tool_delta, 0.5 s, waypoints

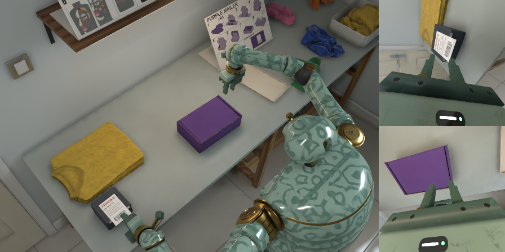R 178 1210 1111, -8 100 -1, 77 7 63, 32. L -229 1286 528, -58 54 61, 37 84 -40, 35. Base. Camera 1422, 0 80 60, 100 0 0

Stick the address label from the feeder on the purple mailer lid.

R500500500500500500500 L503529534521499500500 B500500500
